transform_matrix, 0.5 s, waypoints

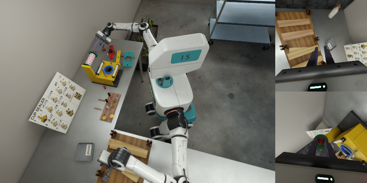R 535 -524 225, 69 64 -34, -64 31 -70, 29. L 484 378 308, 51 0 -86, 75 -50 44, 25. Base. Camera 232 448 1209, 0 -46 -89, -98 17 -9
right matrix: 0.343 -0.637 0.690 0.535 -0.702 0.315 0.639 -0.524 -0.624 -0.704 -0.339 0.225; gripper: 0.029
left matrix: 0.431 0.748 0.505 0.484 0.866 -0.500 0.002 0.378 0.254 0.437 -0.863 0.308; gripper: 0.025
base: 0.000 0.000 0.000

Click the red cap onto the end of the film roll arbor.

right matrix: 0.350 -0.643 0.681 0.533 -0.706 0.297 0.643 -0.528 -0.616 -0.706 -0.350 0.225; gripper: 0.000
left matrix: 0.424 0.753 0.502 0.485 0.869 -0.495 0.007 0.377 0.254 0.434 -0.865 0.307
base: 0.000 0.000 -0.002
